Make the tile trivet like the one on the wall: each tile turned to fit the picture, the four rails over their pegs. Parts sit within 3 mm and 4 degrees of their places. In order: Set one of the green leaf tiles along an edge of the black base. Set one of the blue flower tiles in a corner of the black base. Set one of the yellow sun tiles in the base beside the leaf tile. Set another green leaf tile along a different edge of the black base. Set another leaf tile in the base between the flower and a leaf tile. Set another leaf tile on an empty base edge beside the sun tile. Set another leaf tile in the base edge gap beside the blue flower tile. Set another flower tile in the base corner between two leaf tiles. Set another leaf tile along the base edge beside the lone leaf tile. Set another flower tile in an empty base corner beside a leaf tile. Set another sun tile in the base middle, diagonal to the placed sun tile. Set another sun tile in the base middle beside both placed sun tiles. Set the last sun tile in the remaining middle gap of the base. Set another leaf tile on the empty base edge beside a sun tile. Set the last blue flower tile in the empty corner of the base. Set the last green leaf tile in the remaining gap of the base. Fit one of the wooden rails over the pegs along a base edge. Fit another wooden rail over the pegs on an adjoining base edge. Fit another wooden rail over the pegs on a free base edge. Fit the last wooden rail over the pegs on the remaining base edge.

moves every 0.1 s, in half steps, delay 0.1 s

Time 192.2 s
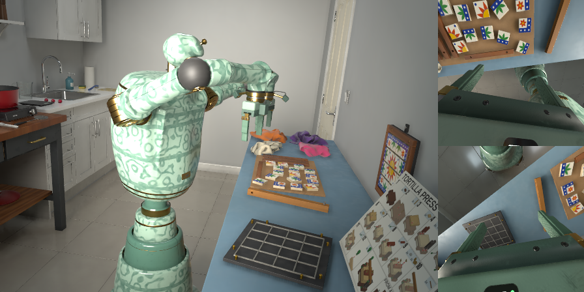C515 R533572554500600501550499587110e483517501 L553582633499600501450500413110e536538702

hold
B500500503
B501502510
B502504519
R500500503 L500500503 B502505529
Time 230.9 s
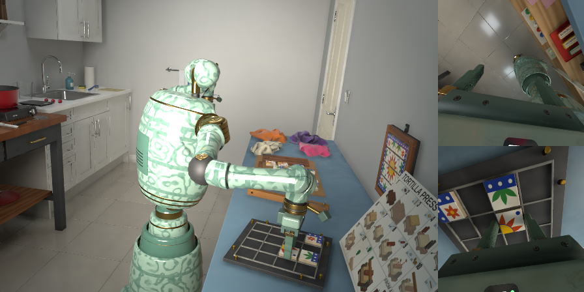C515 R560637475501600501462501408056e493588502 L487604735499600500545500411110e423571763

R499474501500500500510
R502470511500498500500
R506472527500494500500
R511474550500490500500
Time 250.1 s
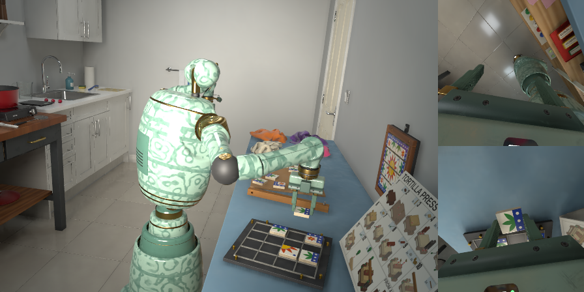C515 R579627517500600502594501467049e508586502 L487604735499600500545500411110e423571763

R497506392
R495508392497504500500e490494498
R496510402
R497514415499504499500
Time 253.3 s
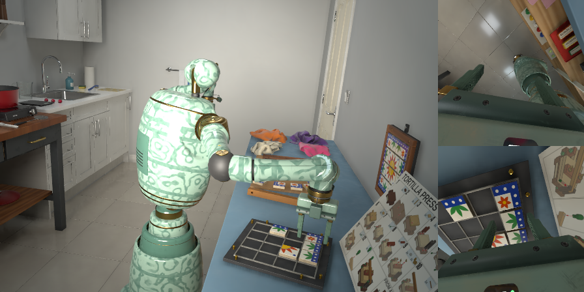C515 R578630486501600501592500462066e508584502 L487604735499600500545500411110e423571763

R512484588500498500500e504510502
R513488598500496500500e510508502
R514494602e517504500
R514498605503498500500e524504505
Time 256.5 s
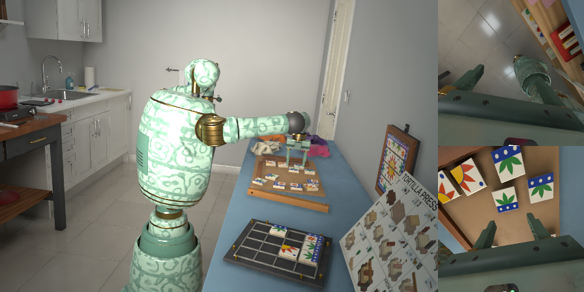C515 R601629662499600500597501477066e577564592 L487604735499600500545500411110e423571763

R507506534
R504504521
hold
R501500501
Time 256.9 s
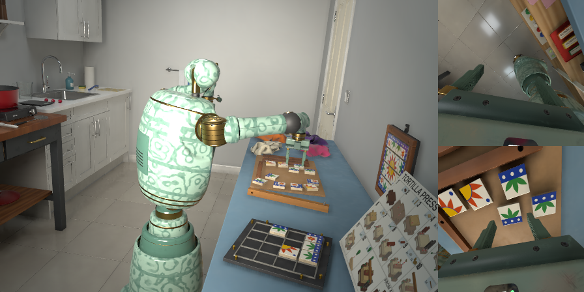C515 R602631668499600500597501477066e575567601 L487604735499600500545500411110e423571763

hold
hold
hold
R500512500
R500524500
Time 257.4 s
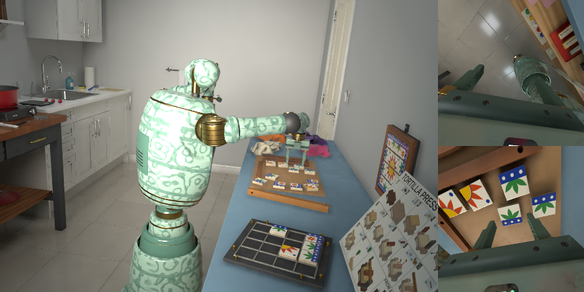C515 R602632668499600501597501477066e575567601 L487604735499600500545500411110e423571763

R499528501
R499526501501500499500
R499518499
R499508499
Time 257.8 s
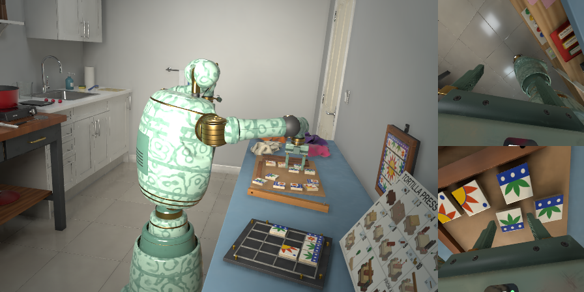C515 R602637669500600501597501477066e575570602 L487604735499600500545500411110e423571763

R500504500
hold
hold
R499498499500500500477
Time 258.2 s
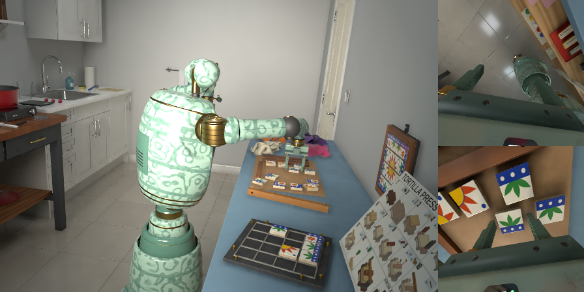C515 R602638669500600501597501477066e575571601 L487604735499600500545500411110e423571763

hold
hold
hold
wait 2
R500486500500500500490
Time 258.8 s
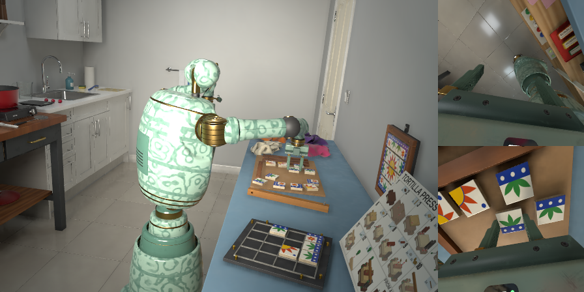C515 R602638669500600501597501477049e575571601 L487604735499600500545500411110e423571763

R500474497
R496466487
R491464473
R487468452500502500500
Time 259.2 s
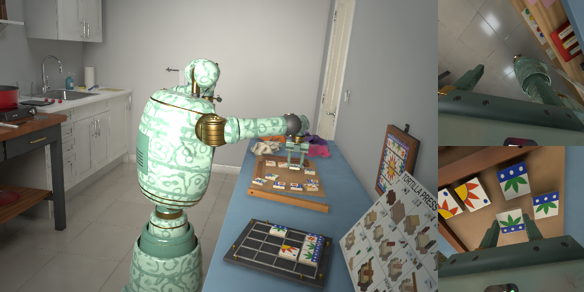C515 R601633667500600501597500477049e575568600 L487604735499600500545500411110e423571763

R484472430
R478480413499502501500
R475486403499502501500
R473492399
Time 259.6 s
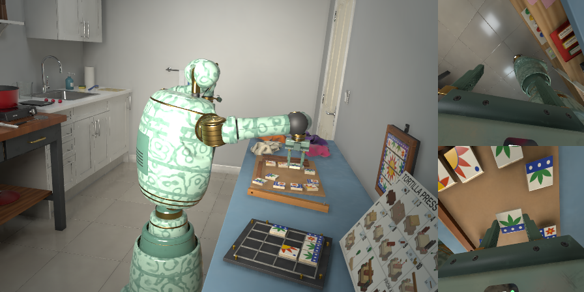C515 R597627648501600501597500476049e577562578 L487604735499600500545500411110e423571763

R473496396500502503500
R475498397500504503500
R473500396
R473500396499502501500
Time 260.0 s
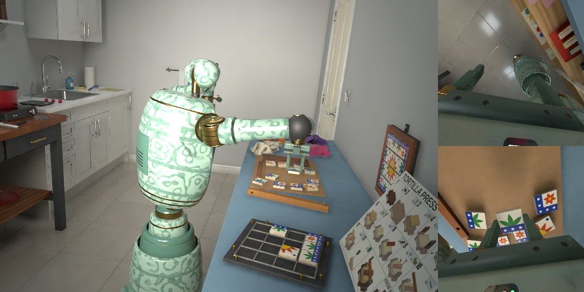C515 R593627629500600502597500474049e575562560 L487604735499600500545500411110e423571763

R475500395
R475500395499502501500
R475500397
R473500399497502500500
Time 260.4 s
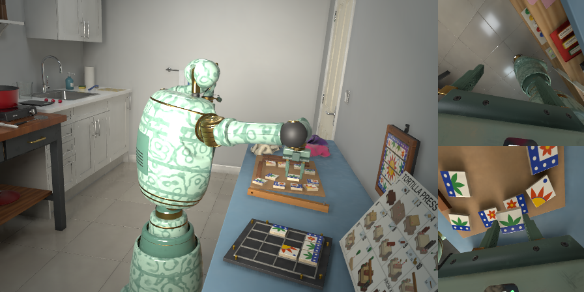C515 R588627606500600502596500473049e566564539 L487604735499600500545500411110e423571763

R475500397
R475500395499502501500
R475500397499504501500
R473500396
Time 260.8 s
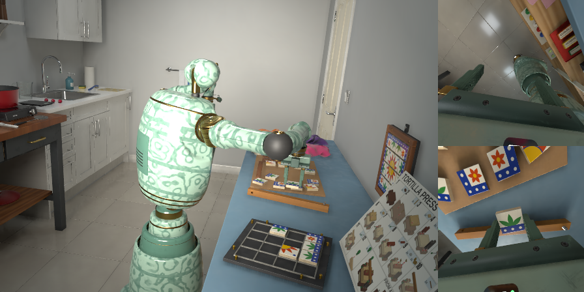C515 R582627583500600502596500471049e551570520 L487604735499600500545500411110e423571763

R475500395499502501500
R475500395499502501500e406558456
R476500396e409552465
R475500397497502500500
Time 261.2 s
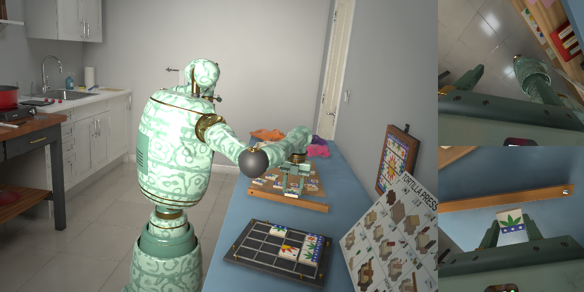C515 R577627561501600502595500470049e531581508 L487604735499600500545500411110e423571763

R473500396
R475500395499504501500
R476498393e425508491
R476498393e434504494
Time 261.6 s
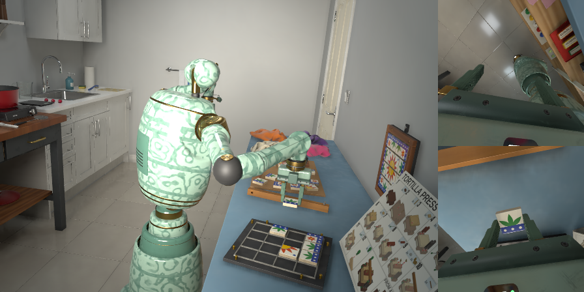C515 R572627538501600502595500468049e511587503 L487604735499600500545500411110e423571763

R475500395497502500500e438496498
R475500395e448492500
R475498395499502501500e453488500
R475500395499502501500e462484500
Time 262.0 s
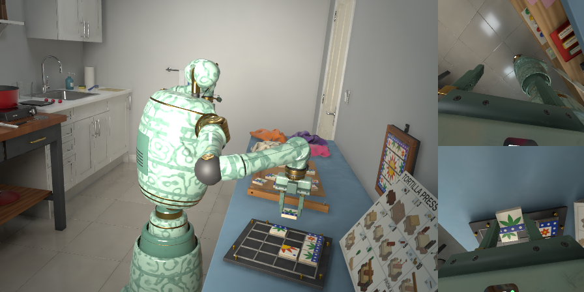C515 R567627516501600502594500467049e497587502 L486604735499600500545500411110e423571763

R476500393499502501500e470484501
R475500392497502500500e479486501
R475500395497502500500e482486501
R475504395499502501500e492486500
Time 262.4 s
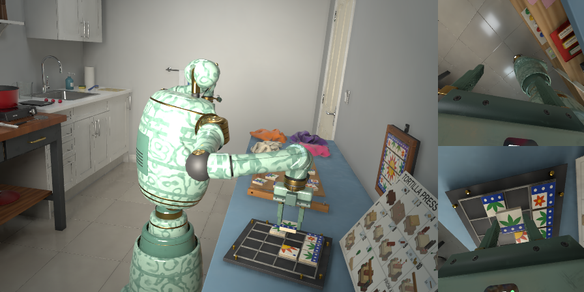C515 R562627493501600501594500465049e491585502 L487604735499600500545500411110e423571763

R475508397499502501500e501488499
R477512406497502500500e507496499
R483514420497502500500
R486514436499502501500
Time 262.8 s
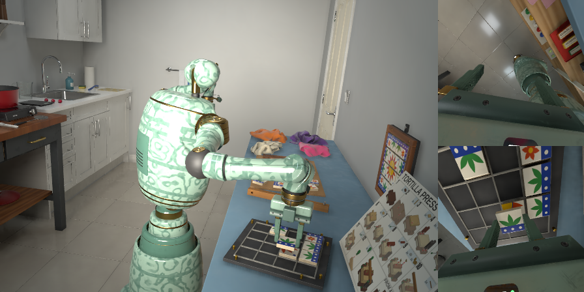C515 R557630472501600501593500464049e490583502 L487604735499600500545500411110e423571763

R489512447500502500500
R491510464
R495506480
R497502491
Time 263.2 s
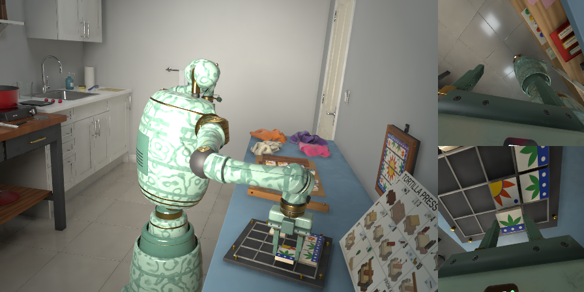C515 R555632462501600501593500462049e494582502 L487604735499600500545500411110e423571763

hold
hold
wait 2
R500512500
R501524501499500499500
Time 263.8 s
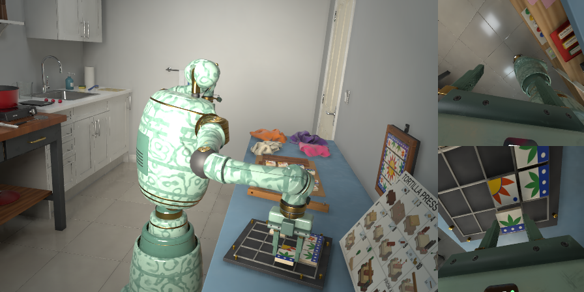C515 R555633462501600501593500463049e494582502 L487604735499600500545500411110e424571763

R501522501
R500510500
hold
R499500499
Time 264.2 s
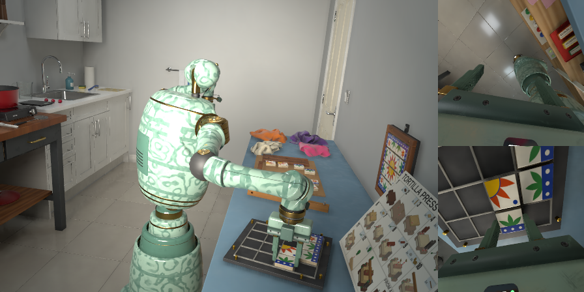C515 R555637462501600500593499463049e493584502 L487604735499600500545500411110e424571763

hold
R500500500
hold
hold
R500500500500500500510
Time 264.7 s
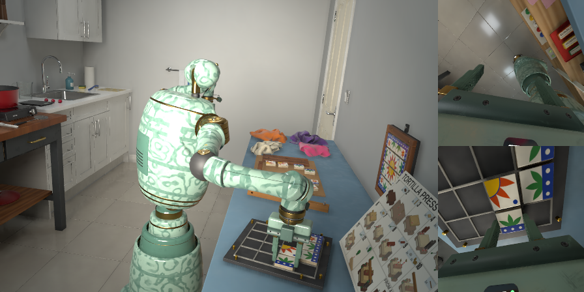C515 R555637462501600501593499462049e494584502 L487604735499600500545500411110e424571763

R500500500500500500507
hold
hold
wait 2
R500486500
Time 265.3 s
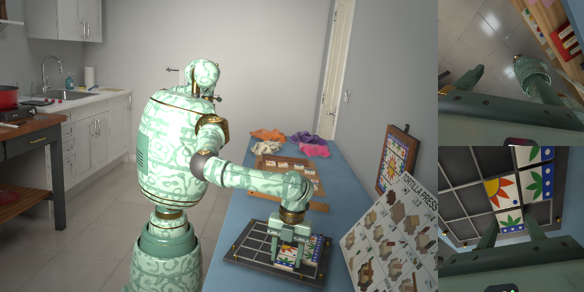C515 R555637462501600501593499463056e494584502 L487604735499600500545500411110e424571763

R499474501500500500510e497492500
R502470511e499490499
R509470524500502500500e493494501
R516472546
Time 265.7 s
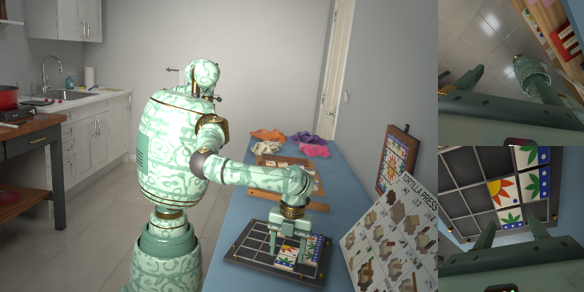C515 R555633463501600501593499463066e493583502 L487604735499600500545500411110e423571763

R524478566500502500500
R530484584500504500500
R533488596
R531494600503502500500e511516500
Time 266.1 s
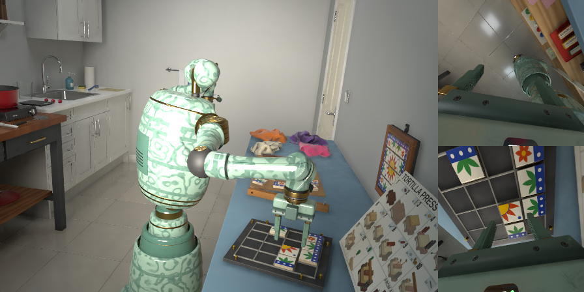C515 R561627479501600500592499460066e492582502 L487604735499600500545500411110e423571763

R530498601503502500500e514520500
R528500603e520518501
R527500604501502499500
R525500603
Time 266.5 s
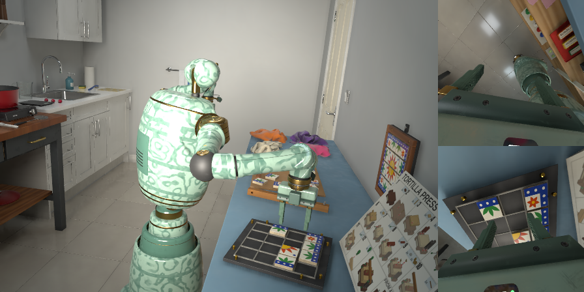C515 R567627501501600500591499459066e496586502 L486604735499600500545500410110e424571763

R524500604501502501500
R521500607501504501500e547510500
R520500605e551514504
R518498607503502500500e555512506
